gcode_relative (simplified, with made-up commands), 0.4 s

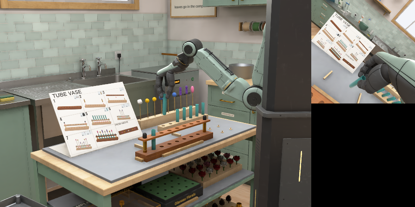R 336 441 250, 6 6 -100, 67 74 8, 9, tips 20 42 149, 31 69 150, 8 70 149, -13 52 67. Base. Camera -1382 484 592, 98 0 -22, 0 -100 -1

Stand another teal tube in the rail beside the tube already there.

G91 G1 X-89.3 Y13.6 Z6.5 A-0.2 B0.1 C1.4 S0.0
